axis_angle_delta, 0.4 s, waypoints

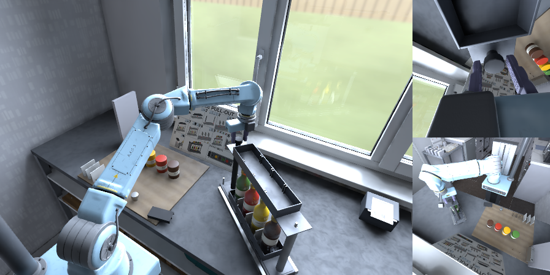R 671 -145 314, -1 0 -100, -79 61 0, 41. Base. Camera -81 -438 886, 69 43 -58, 54 -84 1

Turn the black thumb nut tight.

position: 0.3 1.7 -0.1; rotation: 0.00 0.00 1.00 53.9
base: 0.0 0.0 0.0
